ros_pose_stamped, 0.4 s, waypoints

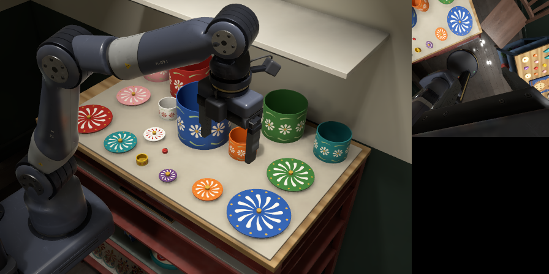R 192 -438 472, 0 0 -100, -8 -100 0, 97. Base. Camera -357 -823 1038, 60 48 -64, 62 -78 0
pose: {position: {x: 0.1917, y: -0.4377, z: 0.4719}, orientation: {x: -0.999, y: 0.040, z: 0.001, w: 0.001}}
gripper: {position: 0.0969}
base: {forward: 0.0000, left: 0.0000, turn_left: 0.000}

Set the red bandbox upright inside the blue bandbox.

pose: {position: {x: 0.2819, y: -0.3989, z: 0.4721}, orientation: {x: -0.984, y: 0.179, z: -0.001, w: -0.002}}
gripper: {position: 0.0434}
base: {forward: 0.0000, left: -0.0001, turn_left: 0.000}
